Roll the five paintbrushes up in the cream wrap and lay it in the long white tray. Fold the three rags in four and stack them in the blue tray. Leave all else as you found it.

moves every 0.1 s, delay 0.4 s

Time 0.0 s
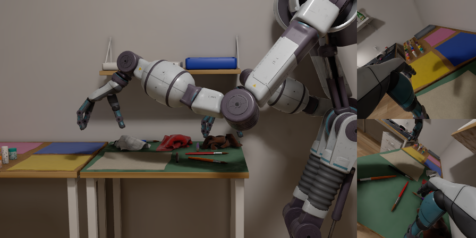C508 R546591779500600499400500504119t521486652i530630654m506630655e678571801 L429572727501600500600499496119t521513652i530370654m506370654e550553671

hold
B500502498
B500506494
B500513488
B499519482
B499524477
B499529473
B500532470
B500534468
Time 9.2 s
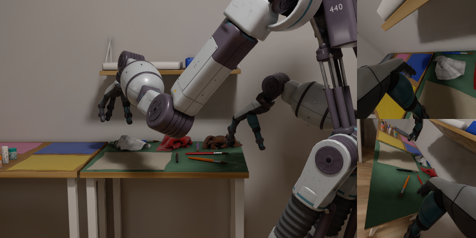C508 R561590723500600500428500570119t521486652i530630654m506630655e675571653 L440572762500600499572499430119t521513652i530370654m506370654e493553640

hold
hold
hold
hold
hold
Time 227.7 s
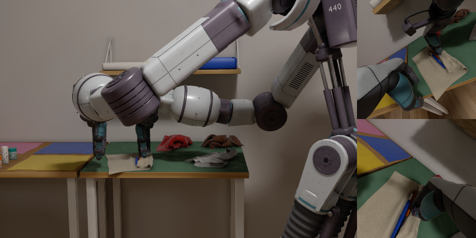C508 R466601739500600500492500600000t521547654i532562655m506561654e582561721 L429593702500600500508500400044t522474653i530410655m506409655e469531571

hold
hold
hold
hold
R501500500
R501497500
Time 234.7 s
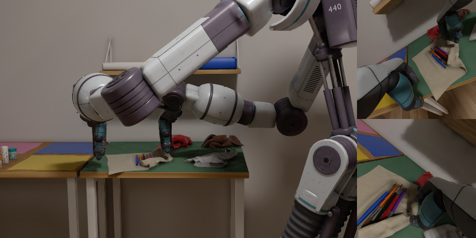C508 R487595744499600502489498599044t521526653i530590655m506590654e603567728 L429593702500600500508500400044t522474653i530410655m506409655e469531571

R489501526502498501500
R491501521
R494501515501499501500
R497500508
Re500498504
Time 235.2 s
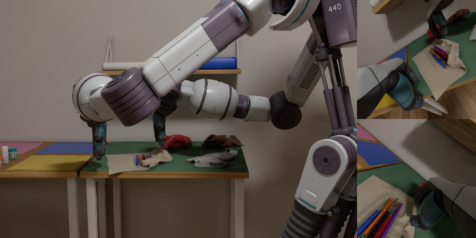C508 R481592759499600507484493599044t521526653i530590655m506590654e600561735 L429594702500600500508500400044t522474653i530410655m506409655e469531571

hold
hold
R500501499
hold
R500501499
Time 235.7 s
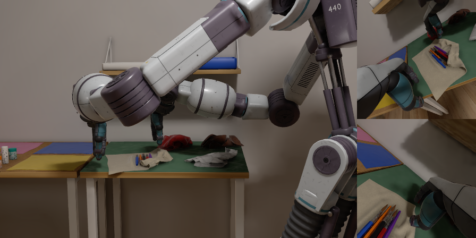C508 R479592765498600508483492598044t521526653i530590655m506590654e599559738 L429594702500600500508500400044t522474653i530410655m506409655e469531571

hold
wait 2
R501500493501500500500
R502500485502501500500
R504501478504502500500
R505500473504502500500
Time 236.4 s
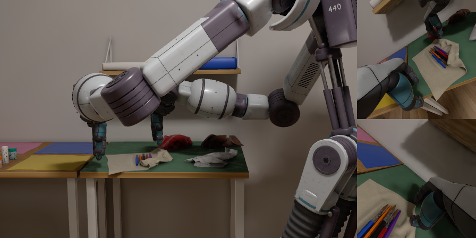C508 R479593764498600508483492598044t521526653i530590655m506590654e599559738 L429593702500600500508500400044t522474653i530410655m506409655e469531571

R506501471505502500500
R506502471505502500500e500506489
R504502472505502501500e498505489
R503503474505502500500e497505488
R504509476505502500500e498505486
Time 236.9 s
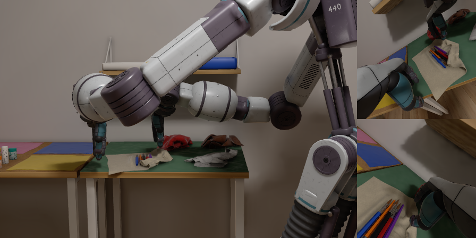C508 R480593756498599513485487598044t521526653i530590655m506590654e599562734 L429594702500600500508500400044t522474653i530410655m506409655e469531571

R503514478505502500500e500505487
R502514484505501500500
R501512489504501500500
R501508495
hold
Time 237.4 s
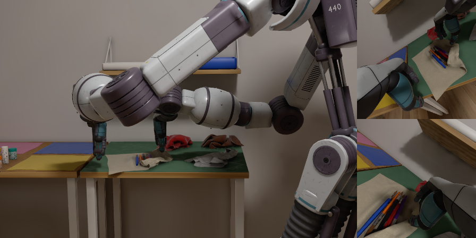C508 R482595741497597522489477597044t521526653i530590655m506590654e598565727 L429594702500600500508500400044t522474653i530410655m506409655e469531571

hold
hold
hold
hold
R500499500
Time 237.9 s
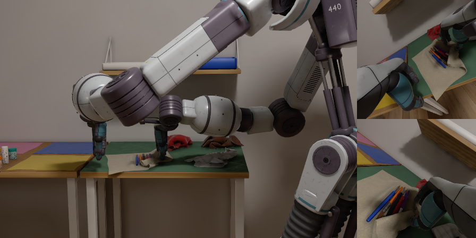C508 R483600736498596528491472595044t521526653i530590655m506590654e598567724 L429593702500600500508500400044t522474653i530410655m506409655e469531571

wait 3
R500501501
hold
R500503500
R500504500
R500505500
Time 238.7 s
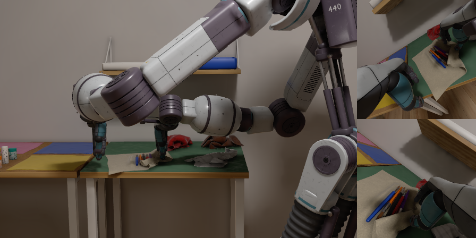C508 R483599736498596528491472596044t521526653i530590655m506590654e598567724 L429594702500600500508500400044t522474653i530410655m506409655e469531571

R500505500
R500505499
R500504500499500501500
R500504500
R500500500500500500500
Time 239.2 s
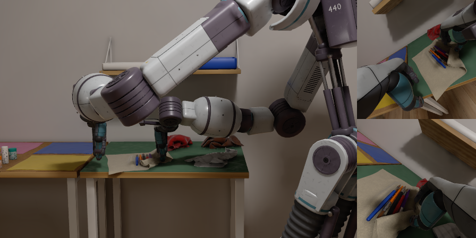C508 R483601737498596528491472596044t521526653i530590655m506590654e598567723 L429593702500600500508500400044t522474653i530410655m506409655e469531571

Rt501498501
hold
hold
Rt501499500
hold
